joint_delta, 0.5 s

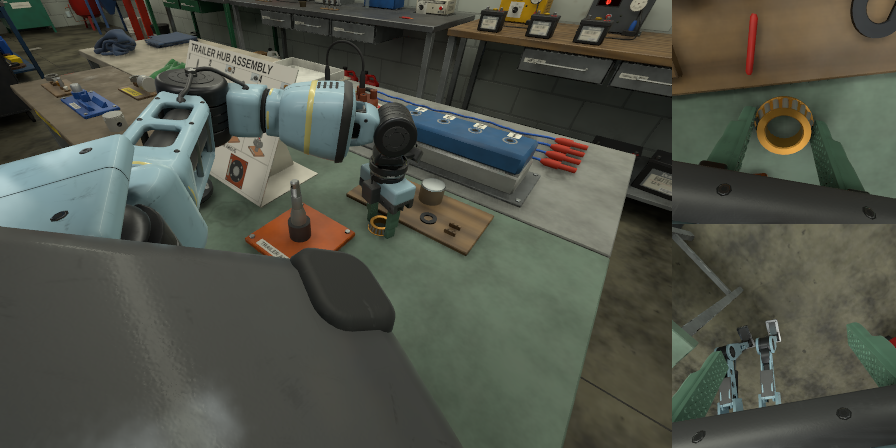R joints 10 137 42 101 134 -92 37, 444 -297 315, 0 0 -100, 0 -100 0, 110. L joints 128 82 -105 107 89 -82 32, 437 480 12, 0 0 -100, 13 -99 0, 51. Torso joints 350. Base. Head 67 42. Camera 165 77 438, 29 69 -67, 92 -39 0

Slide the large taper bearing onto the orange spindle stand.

R501500500501500500500500 L536541549538522418497497 B500500500
